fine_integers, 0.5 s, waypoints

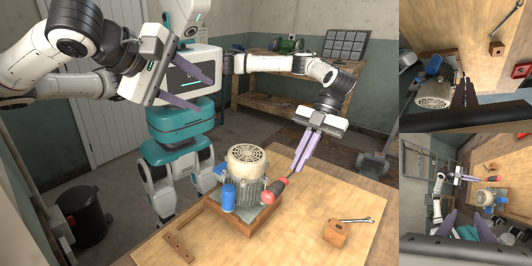R 424 -162 434, -10 82 -56, 7 -56 -83, 52. L 544 85 196, 5 -54 -84, 98 17 -5, 5. Base. Camera 806 -425 597, -72 49 -49, 57 82 -2
42371,-16226,43442,-21649,-1391,681,5245,54442,8470,19644,17101,20656,-5631,468,0,0,0

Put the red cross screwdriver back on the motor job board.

42364,-16216,43418,-21650,-1391,684,5245,54395,8444,9656,17077,20618,-5657,0,2,-5,-5
